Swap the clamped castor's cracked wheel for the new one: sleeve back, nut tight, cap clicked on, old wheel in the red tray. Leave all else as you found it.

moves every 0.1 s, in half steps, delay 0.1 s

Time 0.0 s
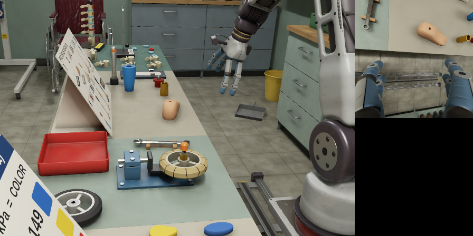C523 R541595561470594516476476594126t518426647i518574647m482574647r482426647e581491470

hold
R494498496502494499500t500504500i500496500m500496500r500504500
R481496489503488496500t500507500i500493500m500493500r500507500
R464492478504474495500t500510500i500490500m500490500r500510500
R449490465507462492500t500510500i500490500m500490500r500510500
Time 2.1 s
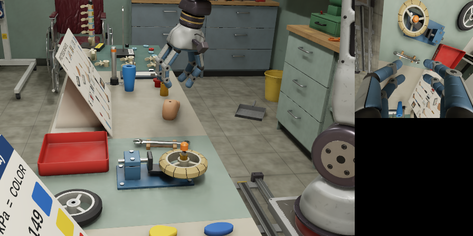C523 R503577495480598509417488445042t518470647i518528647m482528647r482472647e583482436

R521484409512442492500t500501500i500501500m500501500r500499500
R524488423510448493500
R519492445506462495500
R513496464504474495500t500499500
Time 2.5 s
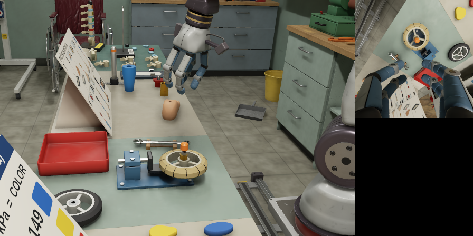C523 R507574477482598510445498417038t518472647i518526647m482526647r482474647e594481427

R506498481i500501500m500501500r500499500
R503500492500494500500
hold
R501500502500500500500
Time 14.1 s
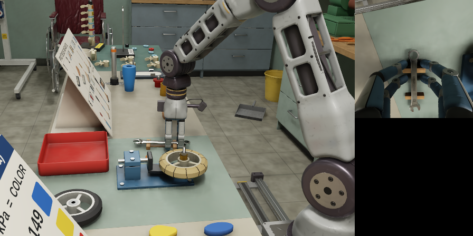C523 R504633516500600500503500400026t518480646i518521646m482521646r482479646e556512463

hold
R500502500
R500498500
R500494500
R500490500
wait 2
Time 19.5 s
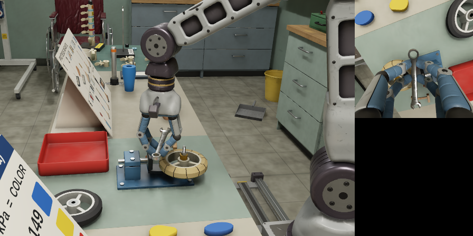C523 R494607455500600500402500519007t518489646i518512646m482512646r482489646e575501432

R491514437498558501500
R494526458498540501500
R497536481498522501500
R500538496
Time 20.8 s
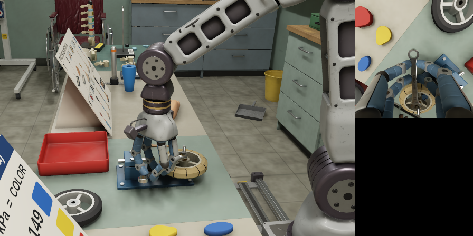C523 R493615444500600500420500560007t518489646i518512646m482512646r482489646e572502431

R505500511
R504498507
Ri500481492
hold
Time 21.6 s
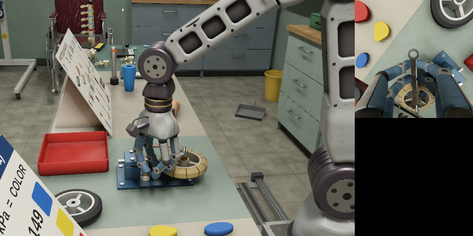C523 R494615446500600500420500560007t518489646i518512647m482512646r482489646e572502431

R512500496500488500500
R515498490500486500500
R517500489500484500500
R518500491500482500500
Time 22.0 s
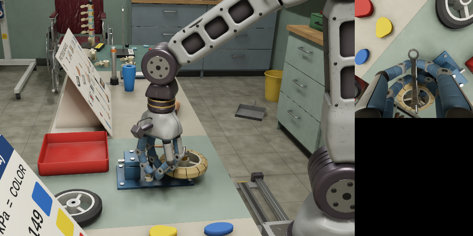C523 R495615446500600500416500554007t518489646i518512646m482513646r482489646e574502431

R521500489499482498500
R522500491499480498500
R524500490501480497500
R529502490501474497500t500513494i500475488m500477489r500519490
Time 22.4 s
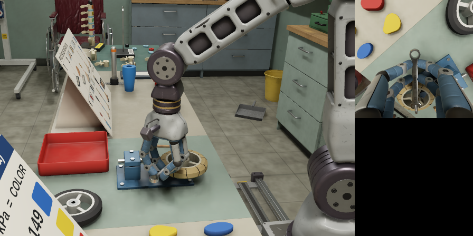C523 R498615445499600500410499543007t518491645i518514647m482514646r482490646e577501430

R533500490499470498500
R536500491499466498500
R537500493499466498500
R536500495500466500500
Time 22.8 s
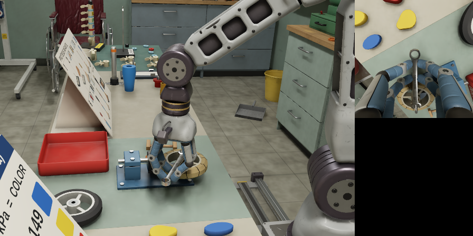C523 R504615443500600500403500525007t518491646i518514647m482514646r482490646e581500429

R535500498500466500500i500475488m500476488
R534500501502464499500
R532500502501466497500
R531498504499466498500
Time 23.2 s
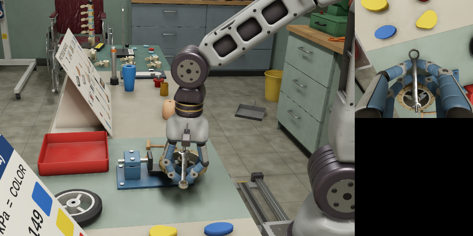C523 R511615442500600500400500501007t518490646i518513646m482513646r482490646e588500428

R530500505500468500500
R520500503500480500500
hold
hold
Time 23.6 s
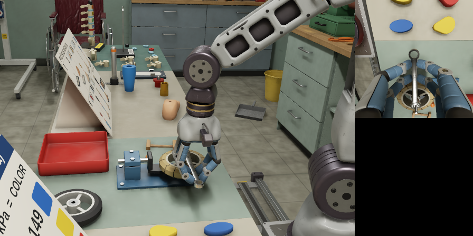C523 R516615443500600500402500480007t518490646i518513646m482513646r482489646e593500427

hold
R495500498500506500500t500514493i500478490m500479490r500519491
R490500498500510500500t500513494i500479491m500480491r500517492
Rt500512494i500480491m500481491
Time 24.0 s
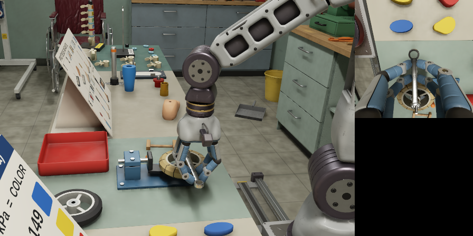C523 R516615443500600500402500482007t518490646i518513646m482513646r482489646e593500427

R497498499t500512495i500481492m500482492r500516493
R502498495t500511495
R505500488i500482492m500483492r500515493
R509500482
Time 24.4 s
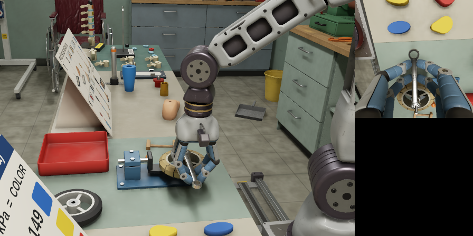C523 R515615442500600500401500484007t518490646i518513647m482513646r482489646e592500428

R510496479
R509478482
R506460490500498500500
R502456521500484500500
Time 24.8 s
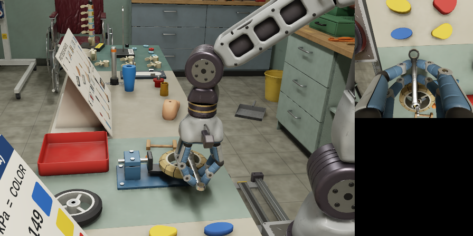C523 R517613439500600500401500484007t518489646i518513647m482513646r482489646e595500427

R500468556500468500500
R495482588500454500500
R494494602500446500500
R490500608503444501500
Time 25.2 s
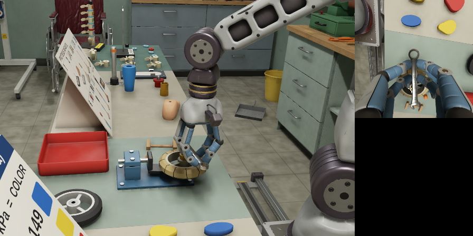C523 R517607451500600499408500461007t518489646i518513647m482513646r482489646e597500426

R493500609503442501500
R493500609503442501500
R494500611502442499500
R491502610502442499500
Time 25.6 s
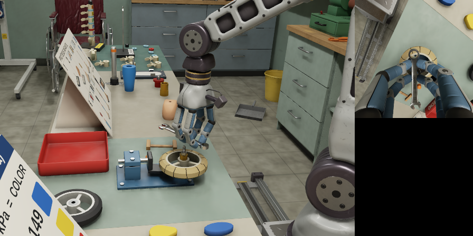C523 R515607473500600499430499428007t518489646i518513647m482513646r482489646e588500429

R491502610503442501500
R493500609503442501500
R495500608503442501500
R492502607502444499500
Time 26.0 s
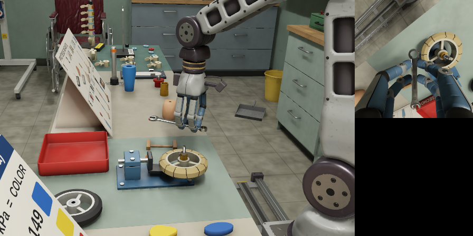C523 R514607495500600500464500407007t518489646i518513647m482513646r482489646e578501438

R492506603502446499500
R493524584502456499500
R497544560501468502500
R498564530501482502500
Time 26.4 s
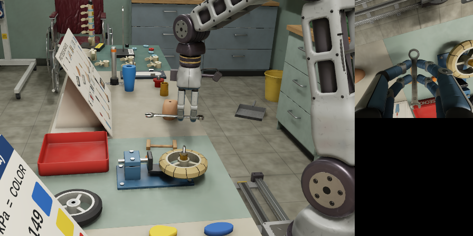C523 R512610514501600500498500400007t518489646i518513647m482513646r482489646e570505450

R499572512
R500568500
R500554500
R500530500
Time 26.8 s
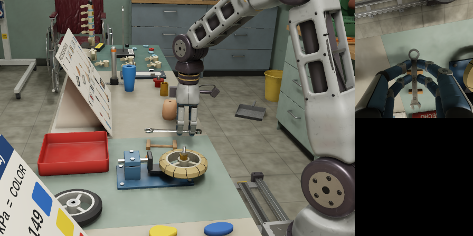C523 R512624516500600500503500400007t518489646i518513647m482513646r482489646e564508458

R500512500
hold
hold
R501510497
R501520497
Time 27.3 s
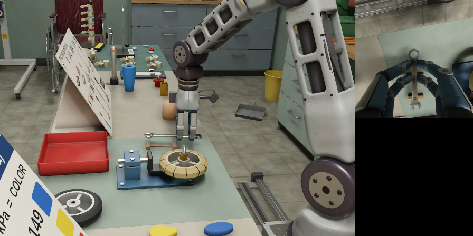C523 R512626516500600500503500400007t518489646i518513647m482513646r482489646e563509459

R499524498
R500518500
R500514500t500511495m500484493
R500512500
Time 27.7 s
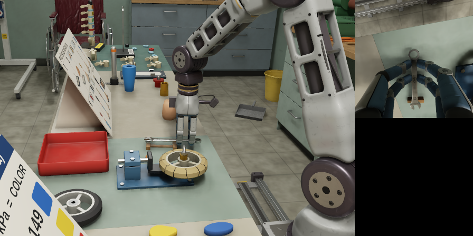C523 R512630516500600500503500400007t518489646i518513647m482513646r482489646e562510460

R500508500
R500504500t500508496i500487494m500488495r500511495
Rt500503499i500495499m500496499r500504499
Rt500499500i500501500m500501500r500499500
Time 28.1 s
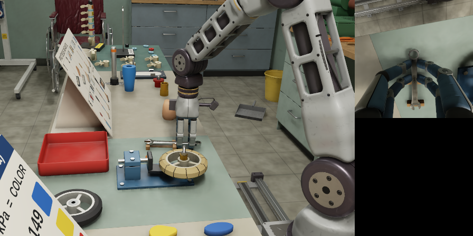C523 R512632516500600500503500400007t518489646i518513647m482513646r482489646e561510461

hold
Ri500501500m500501500
Rt500499500i500501500r500499500
Rt500497500i500503500m500503500r500497500
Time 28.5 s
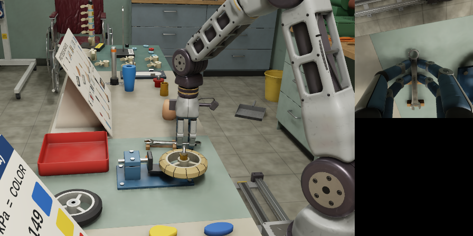C523 R512632516500600500503500400011t518488647i518514647m482515646r482487647e561510461

Rt500492500i500507500m500508500r500492500
Ri500506500m500509500
Ri500504500m500506501r500495500
hold
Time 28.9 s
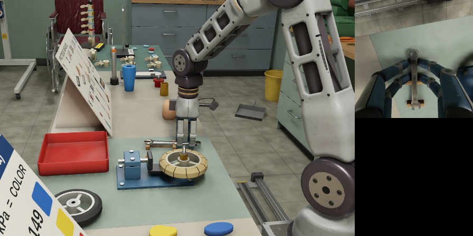C523 R512632516500600500503500400023t518481647i518520647m482520646r482481647e561510461

hold
hold
hold
R500472500500506500500
R500442500500516500500
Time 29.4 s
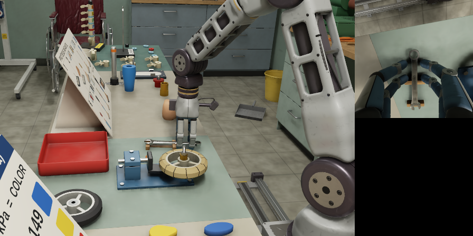C523 R512632516500600500503500400025t518479647i518521647m482523647r482479647e561510461

R500416500500538500500m500499500
R499410498500562500500
R500406496500580500500m500498500
R500410491501590502500t500502500i500498500m500498500r500502500
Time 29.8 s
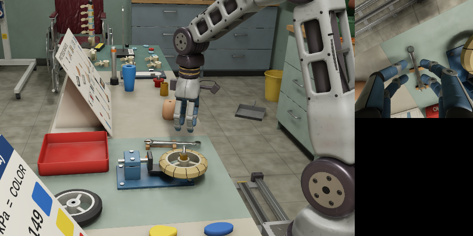C523 R512615516500600501471500404025t518479647i518521647m482522647r482479647e566507455

R501424479500602504500t500503499i500495499m500496499r500504499
R500440469502610508500t500508497i500488496m500489496r500511496
R501460459502614513500t501500500i500499500m500498500r500501500
R501474453502614517500t500498501i500503501m500501501r500497501
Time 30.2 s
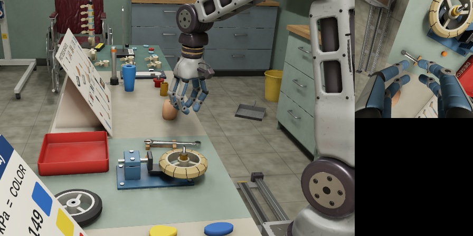C523 R512601511496600503415499447013t518485645i518514645m482516645r482486645e573503447

R502486447500614518500r500495502
R501492445498614519500
R501494445495614521500i500501500
R500496444490614521500
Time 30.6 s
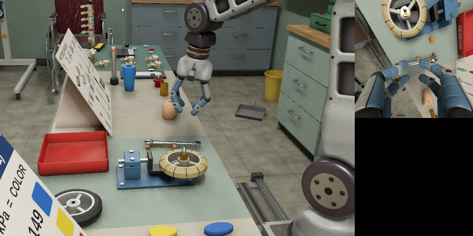C523 R512598501488599510404486523021t518481647i518519647m482519647r482482646e582501436

R500498442487614518500
R500500442483614515500
R499502445481614512500
R499502445480614510500
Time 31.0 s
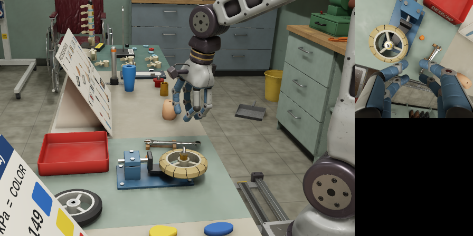C523 R512597489485598512451482586022t518481647i518519647m482519647r482482646e590500429

R499502445480614506500
R499502445479614502500
R497504445479614497500
R500508446479614495500
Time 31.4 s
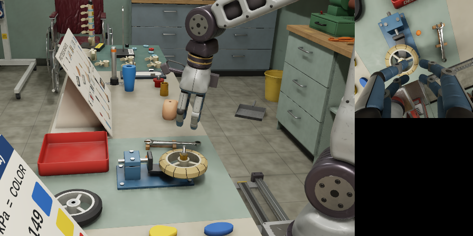C523 R512598478490599508528495596022t518481647i518519647m482519647r482482646e592500427

R499516449483608493500
R499526453485598492500
R499536467490570494500
R500542482495540496500
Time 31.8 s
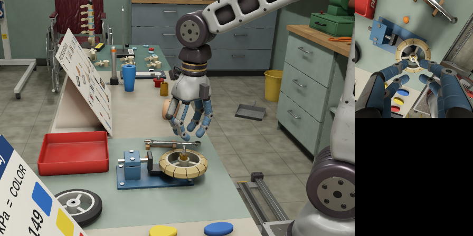C523 R512602468499600501584500554022t518481647i518519647m482519647r482482646e590500428

R501530493499518498500
R499512498
hold
hold
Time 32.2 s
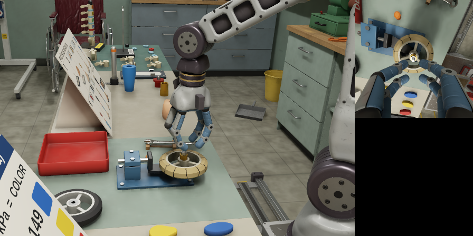C523 R512607466500600501590500543022t518481647i518519647m482519647r482482646e587500430

hold
R500514500
R500528500498498501500
R500532500
R498526501t500502500i500498500m500498500r500501500
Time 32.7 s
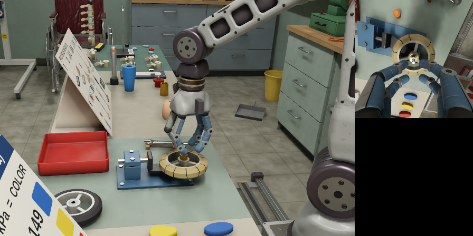C523 R512610466500600500590500544022t518481647i518519647m482519647r482482646e586500430

R500524500t500505500i500495500m500495500r500505500
R500524500t500505500i500495500
R500516500t500505500i500495500m500495500r500505500
Rt500505500i500495500m500495500r500505500
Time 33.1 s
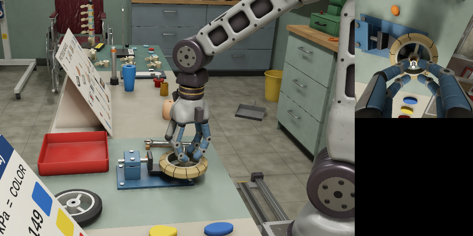C523 R512615466500600500590500544013t518486647i518515647m482515647r482485646e583500432

Rt500501500i500499500m500495500r500505500
Rm500495500r500505500
Rm500494500r500505500
Rm500494500r500505500
